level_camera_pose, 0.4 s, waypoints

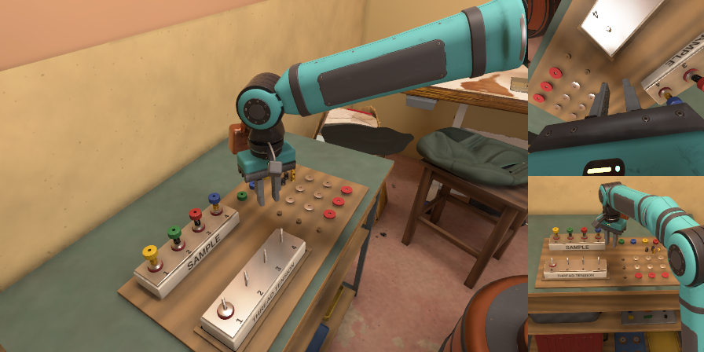R -10 450 534, 0 100 0, -92 0 -40, 25. Camera 1279, -3 59 81, 100 4 0
R497612383500600500408500460025

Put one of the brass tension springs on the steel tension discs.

R511620424500600500400500505025
